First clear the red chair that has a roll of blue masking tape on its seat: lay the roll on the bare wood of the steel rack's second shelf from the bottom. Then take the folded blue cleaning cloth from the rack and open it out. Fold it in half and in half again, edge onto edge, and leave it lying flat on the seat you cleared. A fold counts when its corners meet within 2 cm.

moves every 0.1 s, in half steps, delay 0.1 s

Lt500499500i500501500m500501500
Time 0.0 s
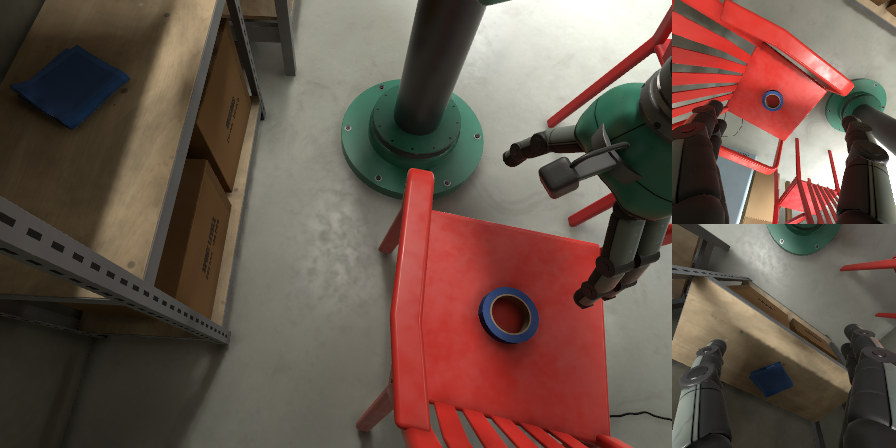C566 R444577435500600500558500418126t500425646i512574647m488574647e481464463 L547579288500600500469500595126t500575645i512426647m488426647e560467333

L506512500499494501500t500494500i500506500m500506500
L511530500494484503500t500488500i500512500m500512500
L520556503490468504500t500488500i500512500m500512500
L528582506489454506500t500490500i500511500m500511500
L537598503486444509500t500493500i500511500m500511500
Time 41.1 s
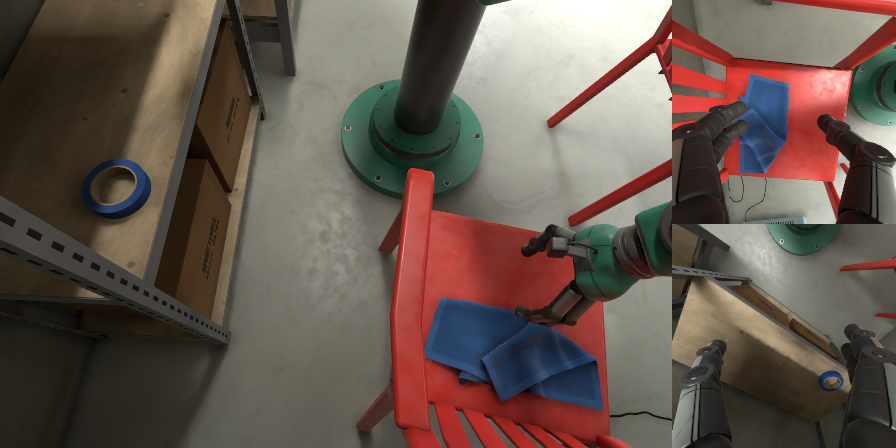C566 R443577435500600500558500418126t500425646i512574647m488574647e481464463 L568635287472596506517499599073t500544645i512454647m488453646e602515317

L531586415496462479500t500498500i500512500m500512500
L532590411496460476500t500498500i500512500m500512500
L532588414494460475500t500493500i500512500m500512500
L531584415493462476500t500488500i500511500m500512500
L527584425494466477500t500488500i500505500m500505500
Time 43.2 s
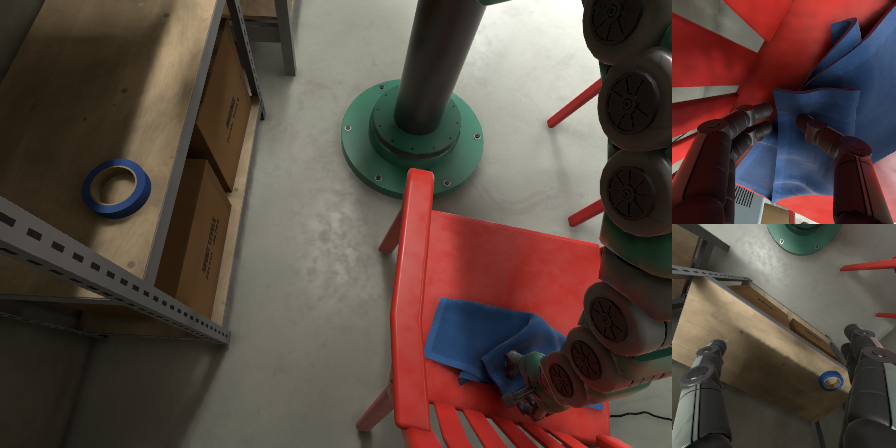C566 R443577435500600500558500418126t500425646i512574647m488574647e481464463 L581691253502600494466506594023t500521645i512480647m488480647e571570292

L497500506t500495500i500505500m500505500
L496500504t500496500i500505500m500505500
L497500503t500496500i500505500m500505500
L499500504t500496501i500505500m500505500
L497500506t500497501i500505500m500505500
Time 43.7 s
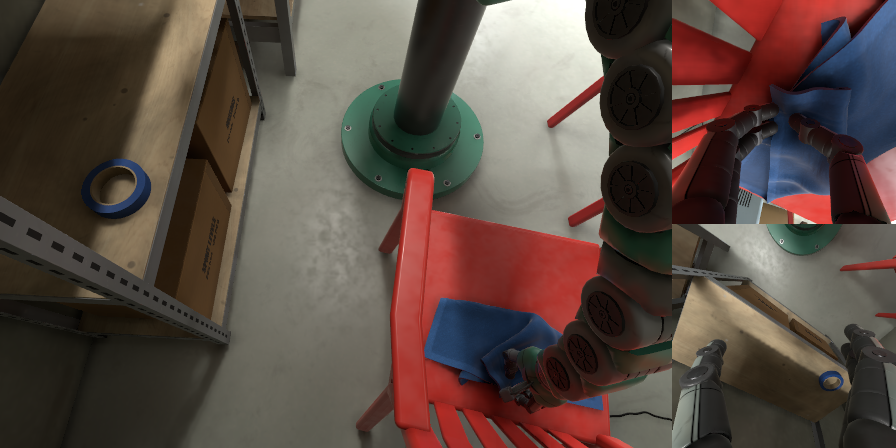C566 R443577435500600500558500418126t500425646i512574647m488574647e481464463 L581691255502600495465506594009t500513645i512487647m488487647e571569293

L497500506t500496501i500505500m500505500
L497502503t500495500i500505500m500505500
L499502501t500495500i500506500m500505500
L499498501t500495500i500506500m500505500
L500494500t500494500i500507499m500506500
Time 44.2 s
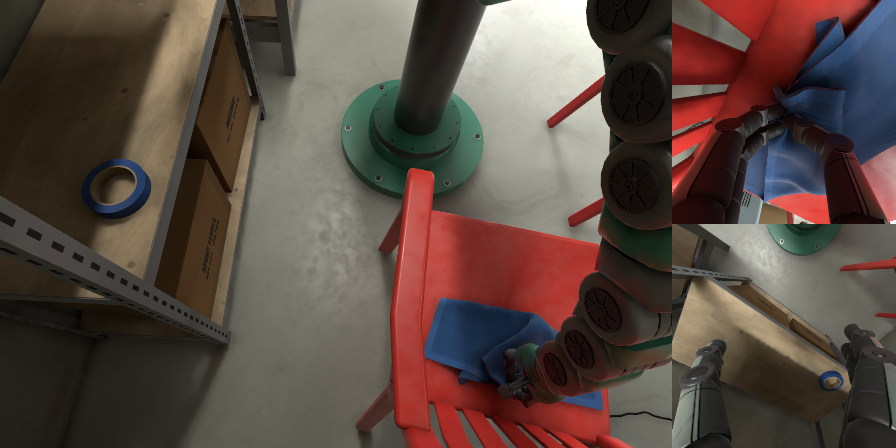C566 R443577435500600500558500418126t500425646i512574647m488574647e481464463 L580691256503600494466506594000t500507646i512492648m488493647e571568293

L500488500t500497499i500504498m500502499
L501482501t500487494i500513495m500510496
L501478504t500479488i500520490m500516492
L504478507t500475485i500524488m500519490
L506482508
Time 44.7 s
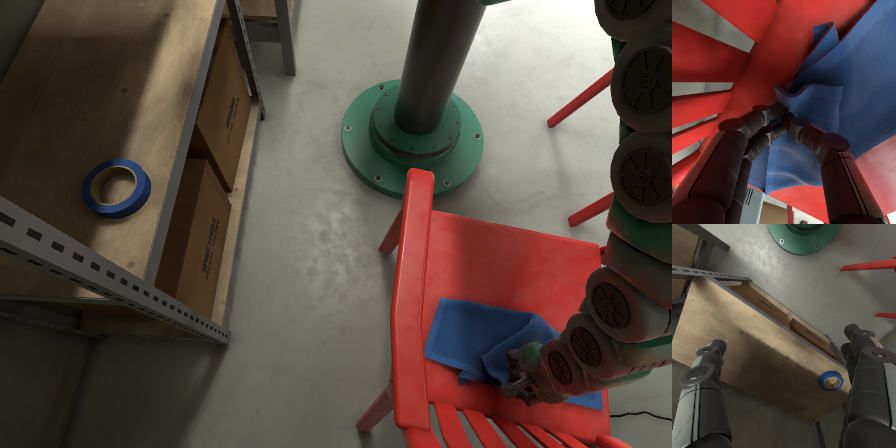C566 R443577435500600500558500418126t500425646i512574647m488574647e481464463 L580688256503600494466507594000t500504646i512493649m488499646e571564294

L504486504
L501490501
hold
Lt500504501i500497500m500497501
hold
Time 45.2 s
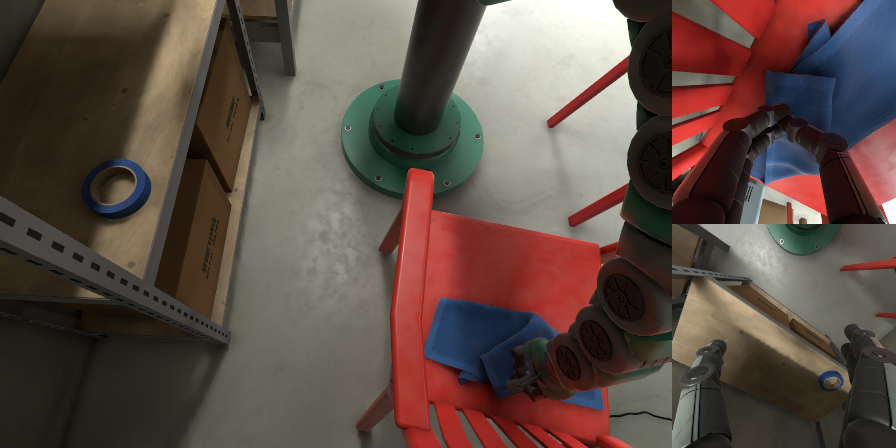C566 R443577435500600500558500418126t500425646i512574647m488574647e481464463 L581684257503600494466506594000t500501644i512499646m488499646e572561294

hold
Lt500497498i500503498m500502498
Lt500495498i500504498m500504498
Lt500497499i500503499m500502499
Lt500499500i500501500m500501500
Lt500501500m500499500
L504492504501504501500i500500499
L511474514501514501500
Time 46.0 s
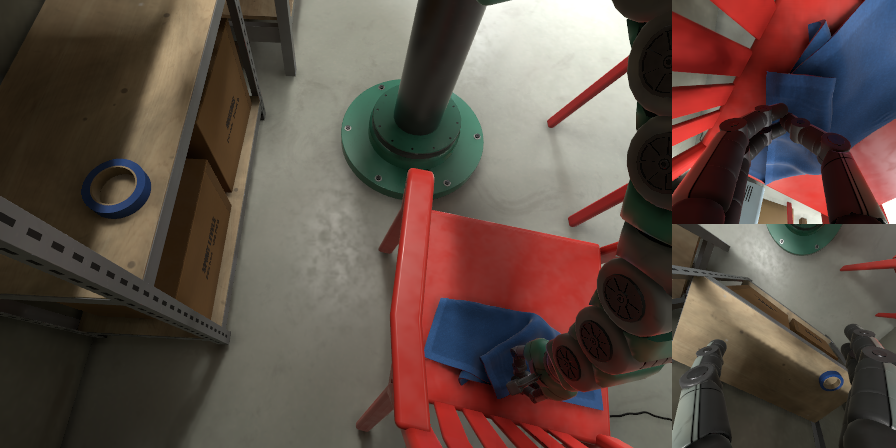C566 R443577435500600500558500418126t500425646i512574647m488574647e481464463 L581684258502600495467506594000t500504645i512496647m488496646e573561294

L521458527501528504500t500499500i500501500m500501500
L533454541504546507500t500498499i500502499
L543464556506558508500t500499499
L547468555506562511500i500501500
L545480559506562514500i500501500
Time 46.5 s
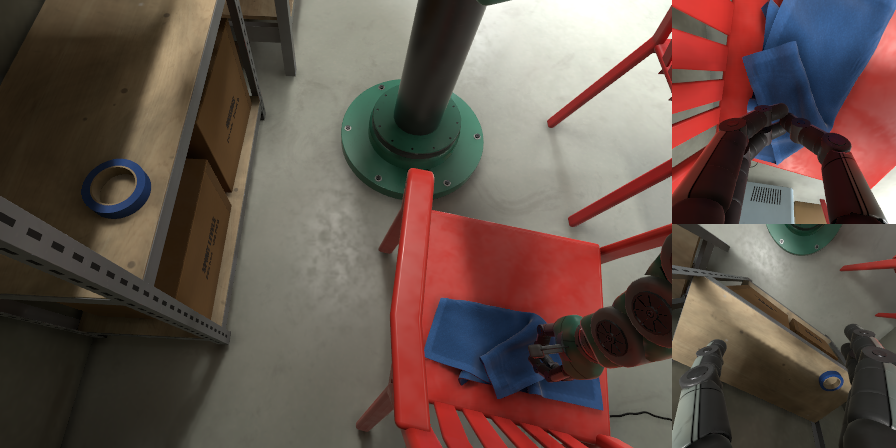C566 R443577435500600500558500418126t500425646i512574647m488574647e481464463 L589674268495600498505503600000t500504644i512496646m488497646e589548298

L547486555503562514500
L545492556501562513500
L545498559500562511500
L545502559499562510500
L544506558496564507500
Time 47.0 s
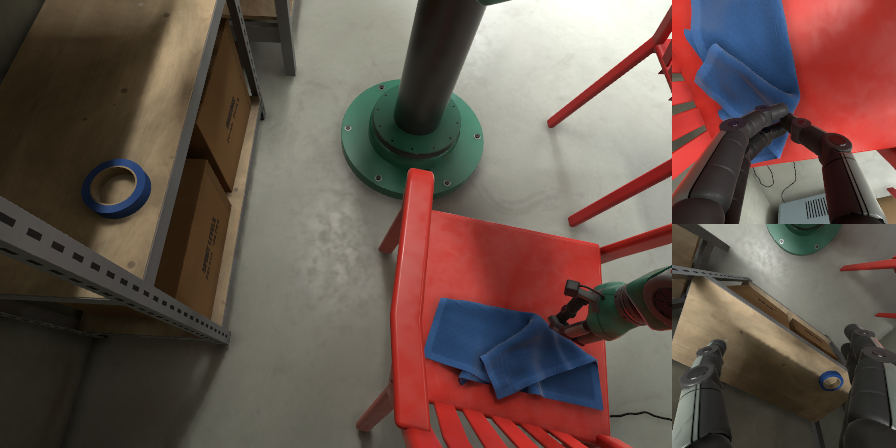C566 R443577435500600500558500418126t500425646i512574647m488574647e481464463 L599672281485599503551505586000t500504644i512496647m488497646e605545303

L545510556494564503500
L544514558493562499500
L541520558490562496500
L543524556490562493500
L543528556490562490500
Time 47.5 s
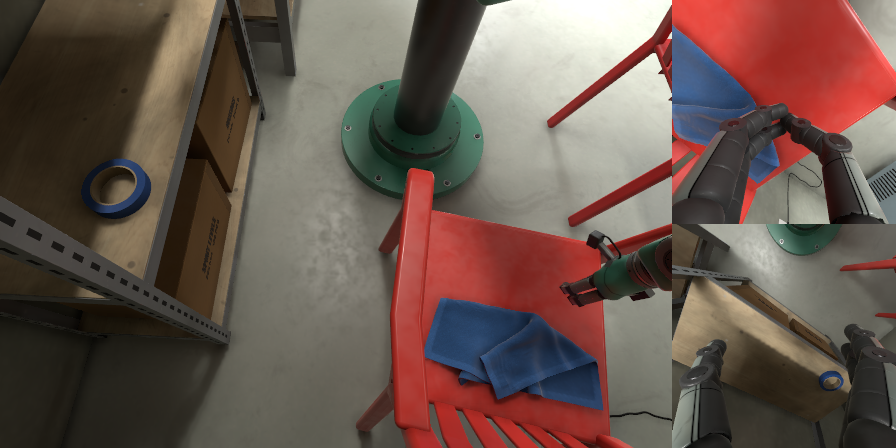C566 R443577435500600500558500418126t500425646i512574647m488574647e481464463 L611676296487599504589510545000t500504644i512496647m488497646e618546311

L540534556491560489500
L538538549491556489500
L530540544494546492500
L527540535496536493500
L520540528497528494500
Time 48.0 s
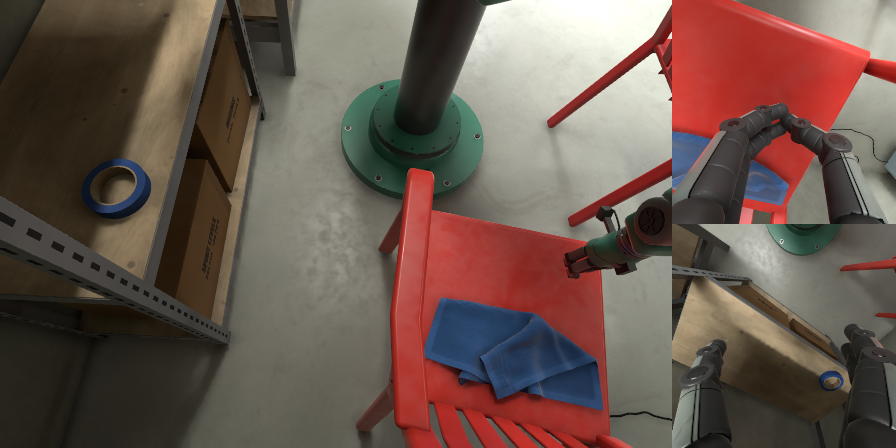C566 R443577435500600500558500418126t500425646i512574647m488574647e481464463 L621686309498600500600502496000t500504644i512496647m488497646e625553313

L514538523500522494500
L509526511499514496500
L503512506
hold
hold
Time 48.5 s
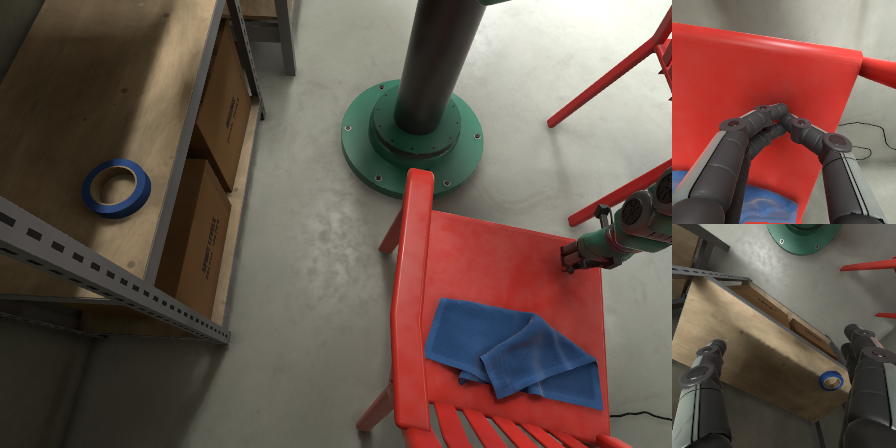C566 R443577435500600500558500418126t500425646i512574647m488574647e481464463 L623691312500600500599500485000t500504644i512496647m488497646e622558311

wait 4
L503498500t500501500m500499500
L506496500t500514503i500487502m500485503
L507494499t500533504i500471503m500469504
L507494499t500543501i500458501m500457501
L511494497t500533499m500467499
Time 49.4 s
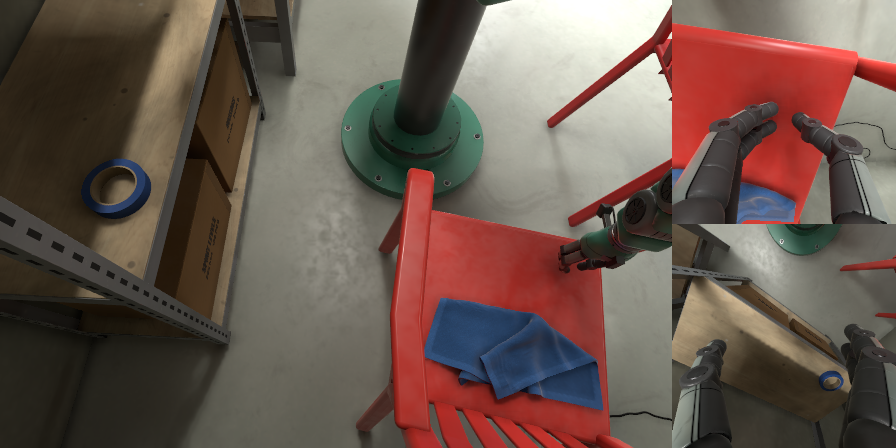C566 R443577435500600500558500418126t500425646i512574647m488574647e481464463 L624691312500600500599500485029t500525648i512479649m488478650e623558312

L517490497t500523497i500475497m500476497
L516476499t500511498
L506456500
L482430504t500501500
L456410510
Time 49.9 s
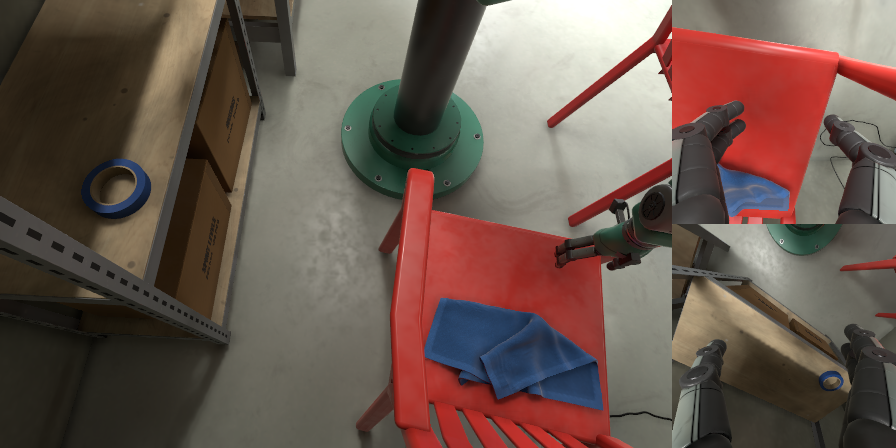C566 R443577435500600500558500418126t500425646i512574647m488574647e481464463 L625682313501600500599499485089t500554645i512448647m488447647e625549314

L434400513501498501500i500499500
L419398513503494503500
L412402500504480504500
L409410492510464507500
L416422476514448508500
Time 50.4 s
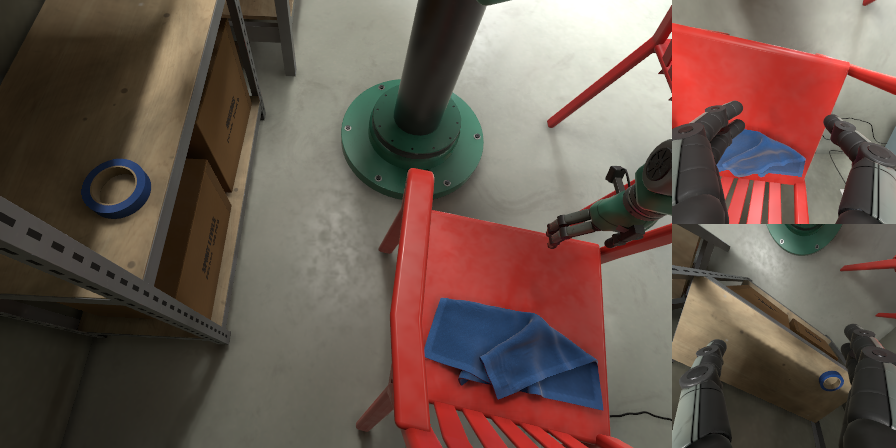C566 R443577435500600500558500418126t500425646i512574647m488574647e481464463 L606657314499600502600501498090t500554646i512447647m488447647e608524316

L424434469516440510500
L428440462514436511500
L429444463514436511500
L429444466516438510500
L432444466516438510500
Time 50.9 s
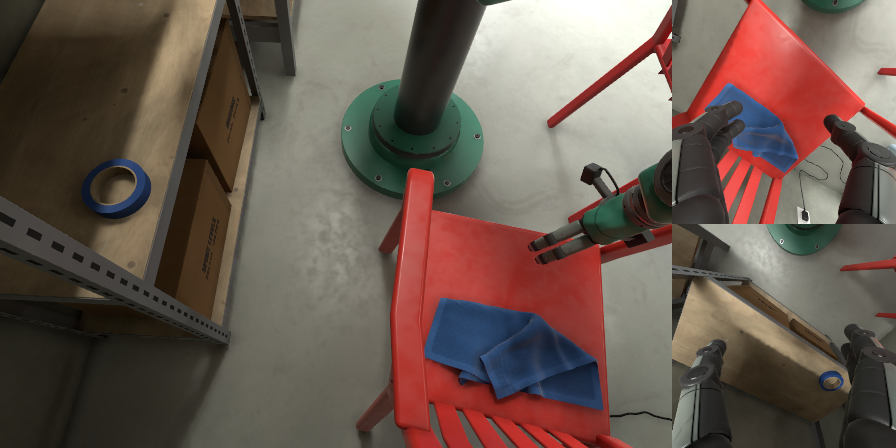C566 R443577435500600500558500418126t500425646i512574647m488574647e481464463 L587641306488599511586505551090t500554646i512447647m488447647e603511316

L433442465514438511500
L433444468514438511500
L433444468513440510500
L439450468511444508500
L453462476510456507500
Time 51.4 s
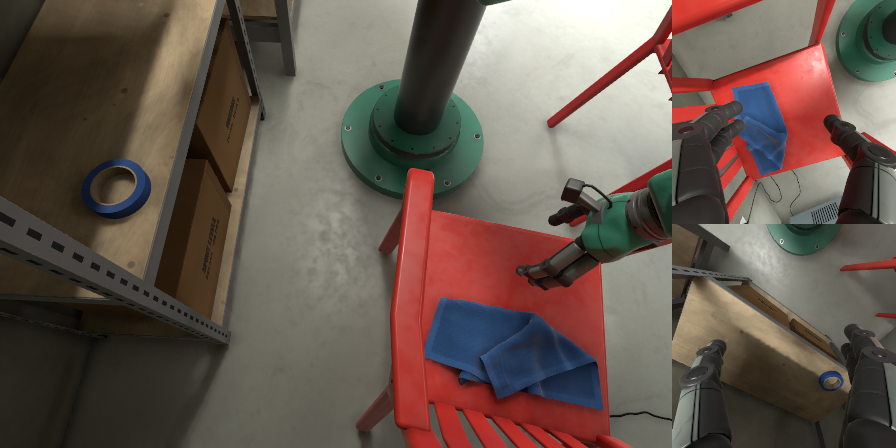C566 R443577435500600500558500418126t500425646i512574647m488574647e481464463 L570626298474596511548502588090t500554646i512447647m488447647e597503316

L470474487509470506500
L484486493504484504500
L491494494501492501500
hold
hold
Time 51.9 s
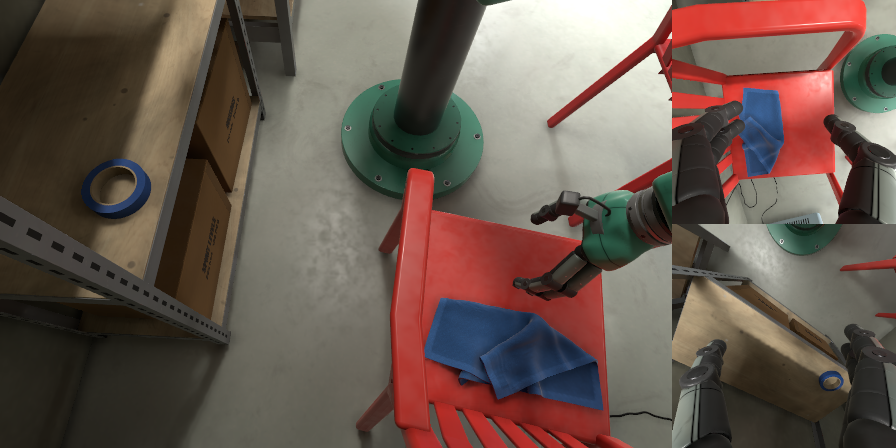C566 R443577435500600500558500418126t500425646i512574647m488574647e481464463 L565623296470595511534500594090t500554646i512447647m488447647e596501316

hold
L507518484500492497500t500494500i500505500m500504500
L514538463501482493500t500489500i500511500m500510500
L522566441503470486500t500489500i500512500m500511500
L529586422503462480500t500492500i500512500m500511500
